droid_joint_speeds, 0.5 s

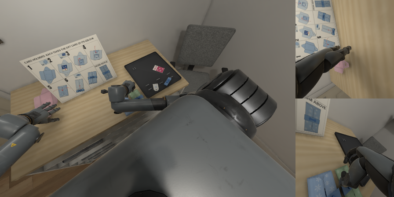R joints 11 25 -52 106 -15 -105 104, 469 -159 913, 4 -6 -100, 59 -81 7, 14, tips 17 25 108, 26 67 109, 6 44 74, -13 40 67. L joints 28 73 -57 112 28 -51 -1, 563 334 964, 26 60 -76, -63 70 34, 47, tips 71 -87 87, 34 -145 94, 6 -155 99, -22 -148 93. Torso joints 794. Base. Camera 101 -39 1529, 36 -27 -89, -61 -79 0

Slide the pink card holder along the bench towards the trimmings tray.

[0.00, 0.00, 0.00, -0.01, 0.00, 0.00, 0.00, 0.86, 0.000, 0.000, 0.000, 0.000, 0.000, 0.000, 0.000, 0.000, 0.000, 0.000, 0.000, 0.000, 0.00, 0.01, 0.00, 0.01, 0.00, 0.00, 0.00, 0.51, 0.000, 0.000, 0.000, 0.000, 0.000, 0.000, 0.000, 0.000, 0.000, 0.000, 0.000, 0.000, 0.000, 0.000, 0.000, -0.075]
